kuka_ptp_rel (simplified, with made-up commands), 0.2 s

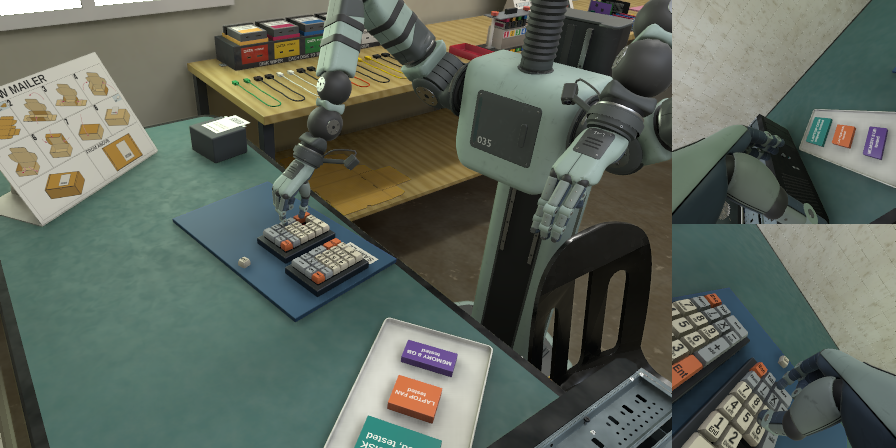R joints 146 24 13 125 21 15 -13, 490 -229 81, 0 -1 -100, 100 0 0, 17, tips 13 19 105, 13 60 106, 6 36 62, -8 34 55. L joints 168 52 49 115 74 -19 -33, 439 281 309, 0 0 -100, -100 0 0, 81, tips 13 10 103, 18 -89 104, 3 -89 105, -11 -90 102. Torso joints 593. Base. Camera 1069 532 686, -57 -62 -55, -74 67 2

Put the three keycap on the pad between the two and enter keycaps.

R: PTP_REL {A1 -4.36, A2 -0.06, A3 0.26, A4 -10.51, A5 -3.81, A6 -6.54, A7 -7.05}
R: SET_middle({middle_x 0.0, middle_y 0.4, middle_z 1.1})
L: PTP_REL {A1 0.07, A2 0.06, A3 0.00, A4 0.06, A5 0.04, A6 -0.01, A7 0.01}
